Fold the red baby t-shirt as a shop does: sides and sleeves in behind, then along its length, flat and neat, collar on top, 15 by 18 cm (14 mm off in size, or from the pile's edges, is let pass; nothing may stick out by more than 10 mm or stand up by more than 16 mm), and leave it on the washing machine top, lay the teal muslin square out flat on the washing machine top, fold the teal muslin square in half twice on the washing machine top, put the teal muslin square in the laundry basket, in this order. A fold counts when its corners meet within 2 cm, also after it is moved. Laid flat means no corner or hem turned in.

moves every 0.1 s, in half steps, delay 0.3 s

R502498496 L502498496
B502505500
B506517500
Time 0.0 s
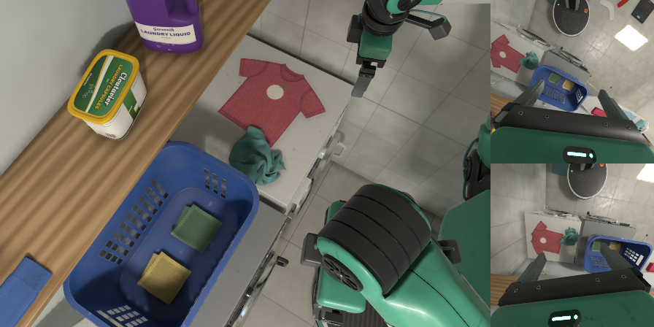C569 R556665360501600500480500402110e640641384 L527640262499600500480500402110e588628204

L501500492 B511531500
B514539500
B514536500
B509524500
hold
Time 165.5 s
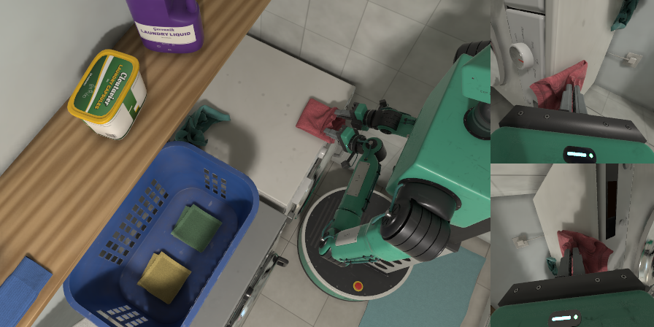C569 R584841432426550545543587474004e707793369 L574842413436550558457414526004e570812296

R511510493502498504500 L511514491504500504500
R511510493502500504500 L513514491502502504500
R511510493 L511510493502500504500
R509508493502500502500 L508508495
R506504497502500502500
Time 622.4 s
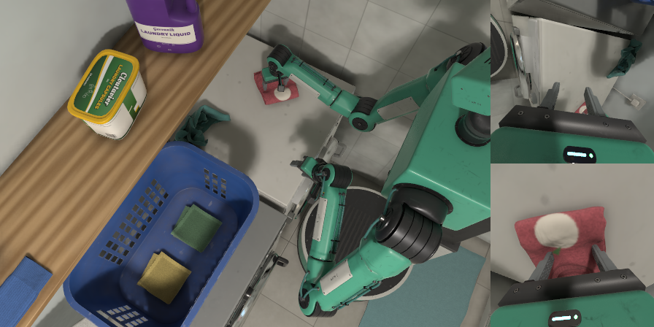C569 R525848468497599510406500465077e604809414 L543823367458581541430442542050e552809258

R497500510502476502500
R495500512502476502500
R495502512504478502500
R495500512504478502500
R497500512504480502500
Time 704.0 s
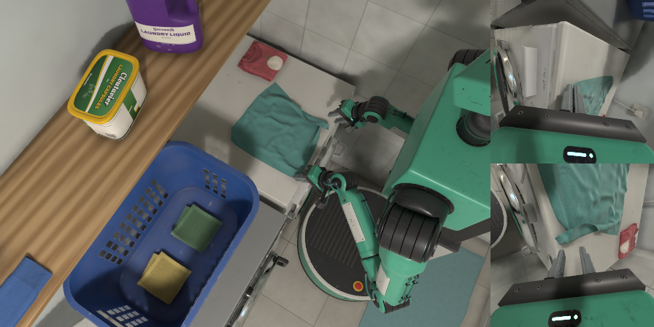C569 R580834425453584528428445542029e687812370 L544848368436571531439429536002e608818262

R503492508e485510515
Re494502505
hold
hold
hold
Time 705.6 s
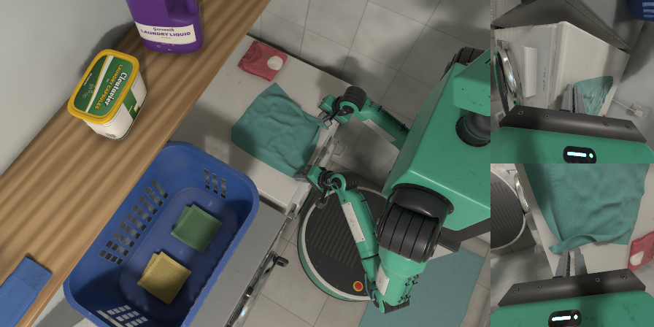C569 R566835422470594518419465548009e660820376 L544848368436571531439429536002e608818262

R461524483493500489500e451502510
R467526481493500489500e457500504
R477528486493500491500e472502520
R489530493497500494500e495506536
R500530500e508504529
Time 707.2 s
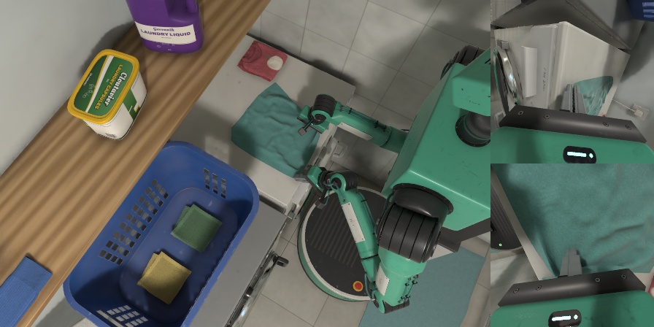C569 R555849419484598510416481551000e649822386 L544848368436571531439429536002e608818262

R518498520
R518498520
R518498522
R520498522
R520498522500498500500
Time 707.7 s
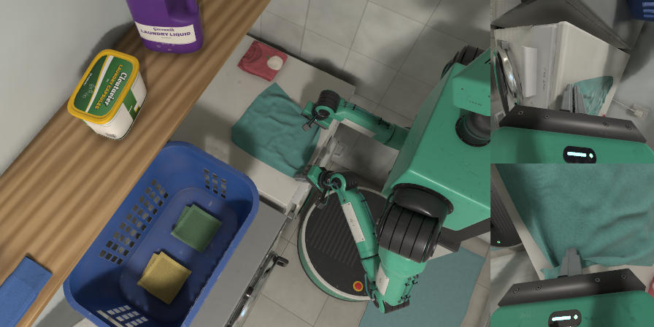C569 R560850424484598510416481550000e653823388 L544848368436571531439429536002e608818262

R520498522e517500517
R520498520e517500517
R519500518
R517500515
R515498513
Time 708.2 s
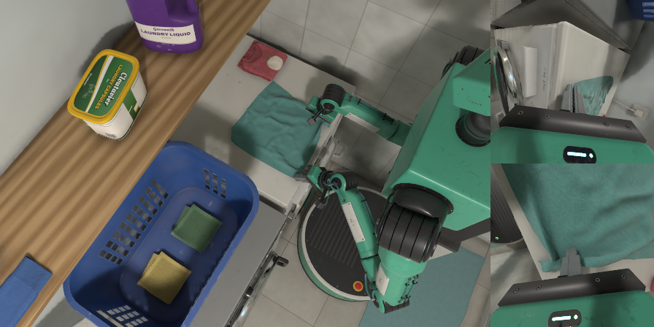C569 R565850430484598510415481550000e657823392 L544848368436571531439429536002e608818262

R511498511
R507498507
hold
hold
hold
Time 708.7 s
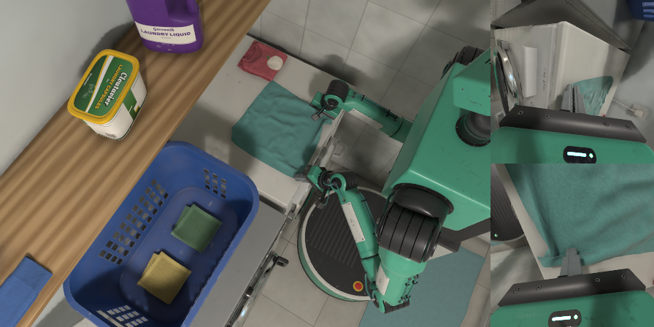C569 R567850433484598510415481550000e659823393 L544848368436571531439429537002e608818262

hold
R504500498
R508500497
R512498495
R512498495
R514500495
R516500497500502500500
R516498497
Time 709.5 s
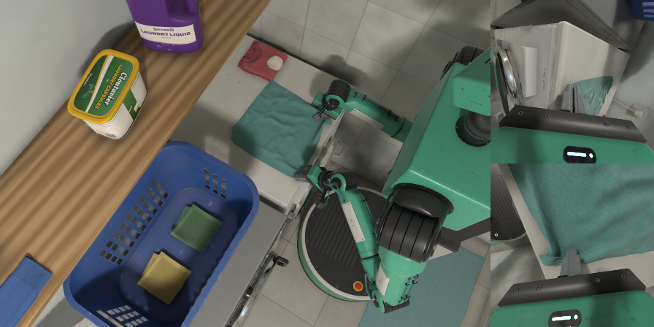C569 R569850432484598510415481550000e661822393 L544848368436571531439429537002e608818262

R516498497
R516500497
R518500500
R518500501
R518498503
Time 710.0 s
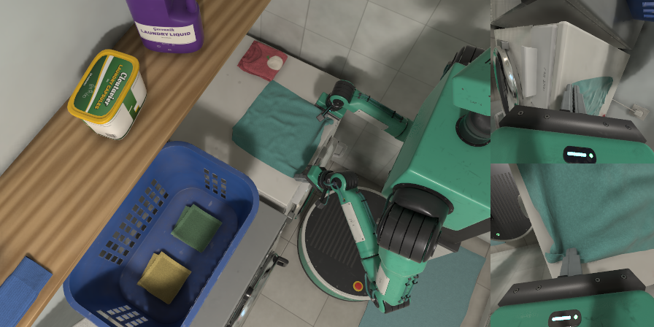C569 R573850432484598510416481550000e664822391 L544848368436571531439429537002e608818262

R520498504
R520498504
R520500506
R519500508
R517498507
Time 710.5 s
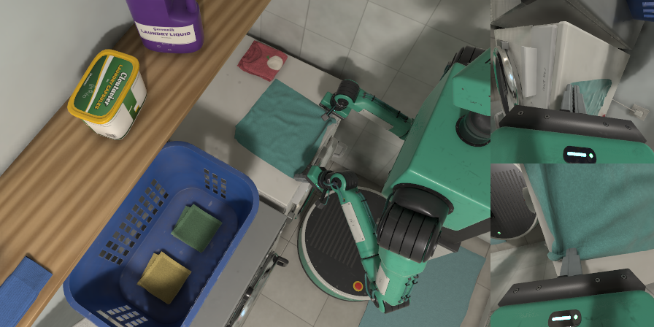C569 R578850433484598510416481551000e668821391 L544848368436571531439429537002e608818262

R517498507e515498509
R515498507
R515498507
R515498509
R515498509
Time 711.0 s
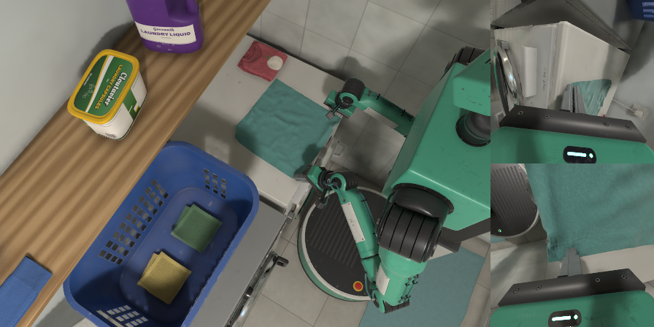C569 R582850435484598510416481551000e672821392 L544848368436571531439429537002e608818262

R513498507
R511498507
R511498507
R509498507
R509498507
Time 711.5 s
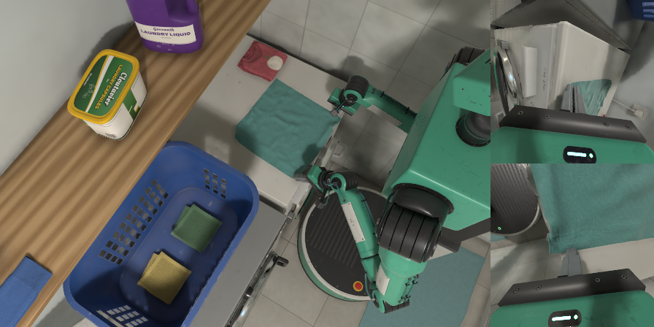C569 R585850437484598510416481550000e675820393 L544848368436571531439429537002e608818262

R507498507
hold
hold
hold
R502494500500500502500 L496494502500500500512
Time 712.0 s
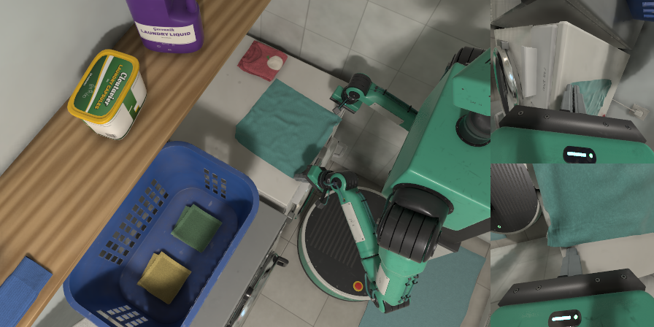C569 R587850439484598510416481551000e676820393 L544848368436571531439429537002e608818262

R504490502500498504500 L492488503500500500516
R504486502502498504500 L498482500
R502484502502500504510 L510480495
R500484502503500506507 L523476488
R498482504503500506505 L527472486
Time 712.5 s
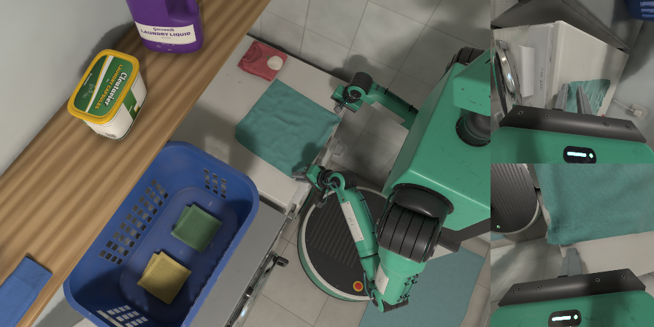C569 R587848440481598511416479550000e677820393 L544846368436571531439429536018e607818263

R490478505505500508500 L521466494498500496500
R481474508505500508505 L506464504497500490504
R469474513507500511500 L491464517493500487500
R460476519507500511500e479506516 L484472525491500485500
R465482515e476506518 L482480529489508487500
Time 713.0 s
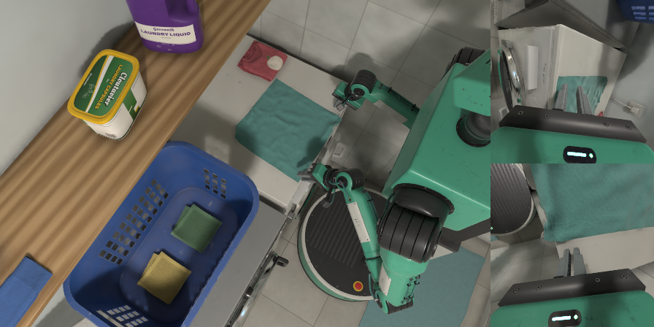C569 R585843441475596514417472549012e677820393 L548839367439573531437432537022e610818264

R473486512502500504503e475506516 L480492526489516489500
R477490508e475506512 L476498524487522491500
R479492506e477504512 L474498524487522491503
R481492506 L472498528487522491500
R483492507 L471498530487522491500
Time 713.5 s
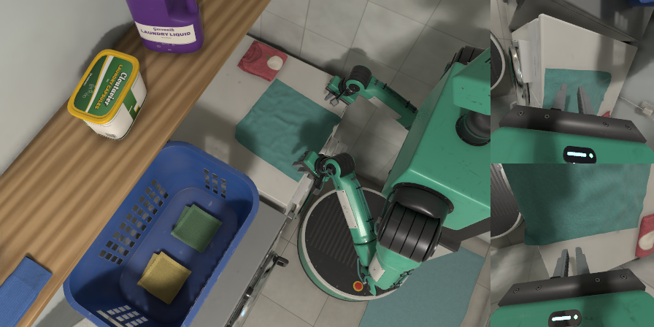C569 R577839445470594517419466548015e671821397 L543835374451582528435444550022e600822277

R485492507 L469498530487524491500
R486494505502500502504 L465498529487524491500
R484494505 L463498531487524491500
R484494505 L463498531487524491500
R486496505 L463498531487524491503e442492547
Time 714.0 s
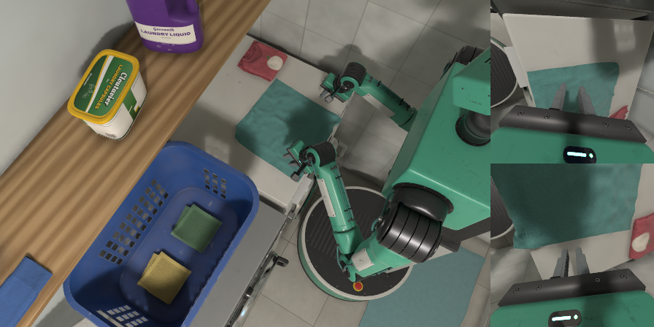C569 R572837447470594517419465548019e665822400 L534835382464589526443456570025e584823287

R486496505 L463498531487524489500e444488549
R483494507 L463498531487524491500e444484549
R481494506500500500504 L463496531487524491500
R479496506 L465498529489522491500
R479496506 L465498529489520491500
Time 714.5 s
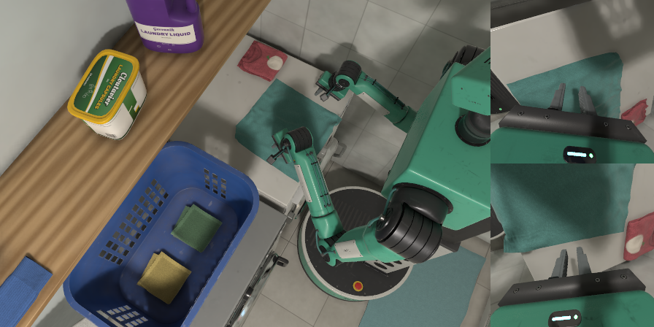C569 R567837449469594518419465548019e661823402 L524835391477595521458471586028e568820300

R477496506 L465502529489520493500
R475494508 L465506529491518493500
R475494510 L467512529491518493500
R475496510 L468514527491516493500
R473496508500500500503 L468516527492516495500
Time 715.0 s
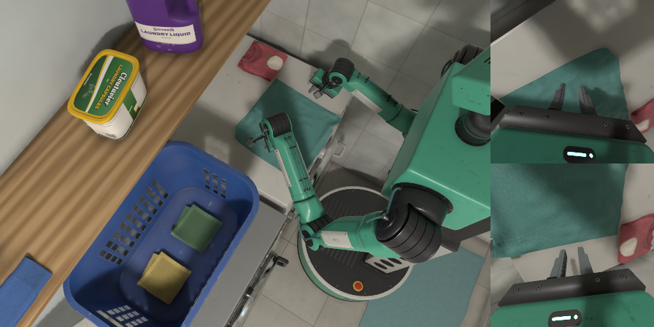C569 R561836451469594518419465548023e654823404 L514836399488598514473484595028e555814311

R475496508 L470516526492516495500
R475496508 L472516524492514495500
R477496508500500500500e474496518 L472516522492512495500
R479496506e474496518 L474516520494512496500
R479496506e475496514 L476516520494512496500
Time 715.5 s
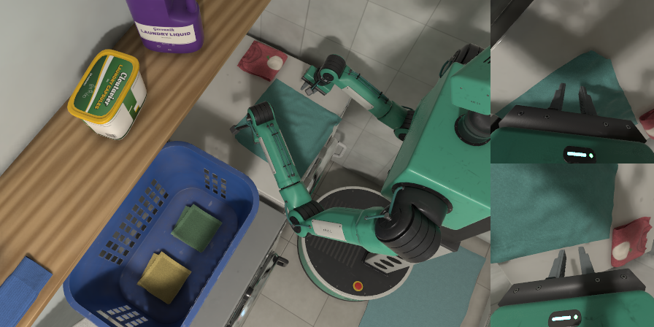C569 R554835454470594517419465548026e647823407 L506841406495600506487493599028e546807320

R480498504500500500500e475496510 L478514518494512496500
R484498505e479496510 L481510514496510498500
R492498501 L489506507
R498496500500500500500 L498502500500502500500
L502498498500500500500
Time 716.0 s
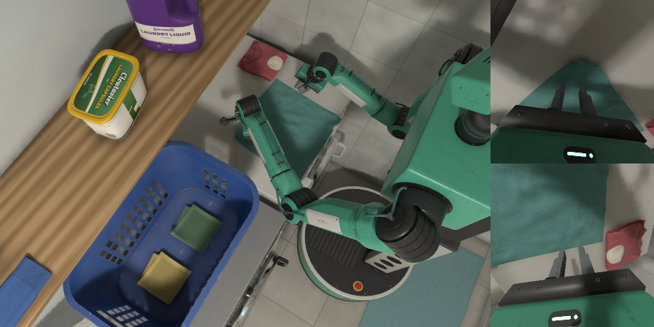C569 R548835456470594517419466548026e642822410 L499845412500600501497499600028e540800328

hold
hold
hold
L500498498
L498500498
L496504498
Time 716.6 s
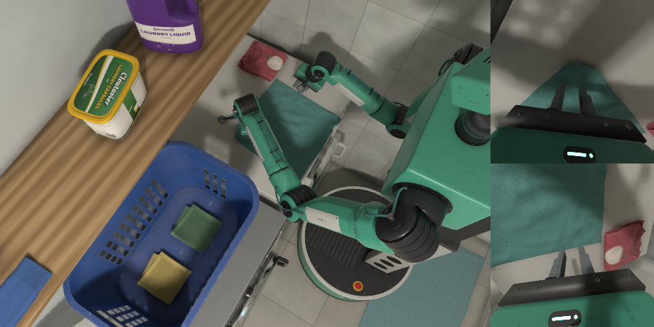C569 R548835456470594517419466548026e641822410 L499846412500600501498499600028e540800328

L496508500
L498508500
L498508500
L498508498
L498510498
L500510498
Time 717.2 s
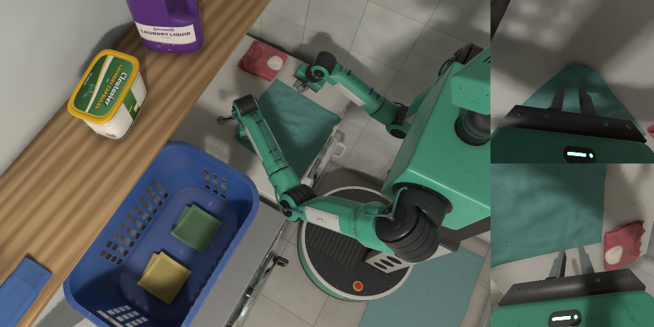C569 R548835456470594517419466548026e641822410 L498848412500600500498500600028e540800329

L502510498
L502510498
L500510498
L500508498
L502506498
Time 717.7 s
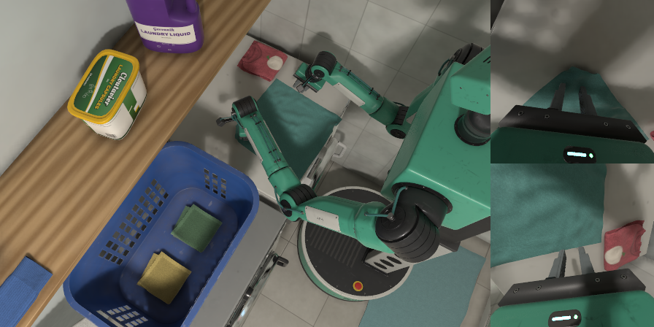C569 R548835456470594517419466548026e641822410 L498851412500600501498499600028e540800329

L502506498
L500498498
hold
hold
hold
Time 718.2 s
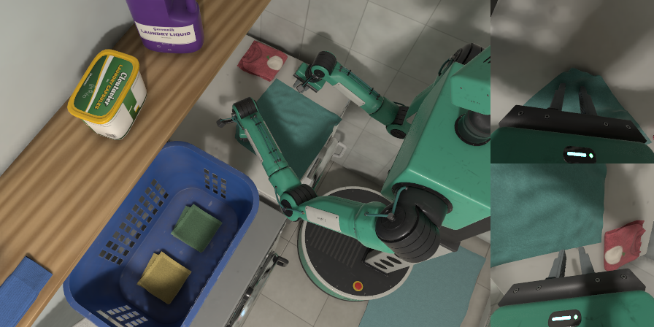C569 R548835456470594517419466548026e641822410 L497852412500600500498500600028e540800329

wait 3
L502502496
L502504496
hold
hold
L500506498
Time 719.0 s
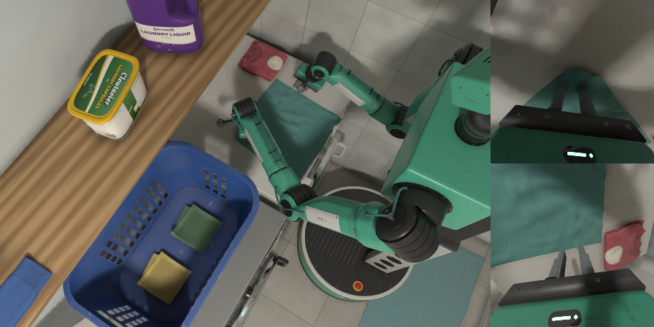C569 R548835456470594517419466548026e641822410 L497852412500600501498499600028e540800329

hold
L502504496
hold
hold
hold
L502504498500500500496
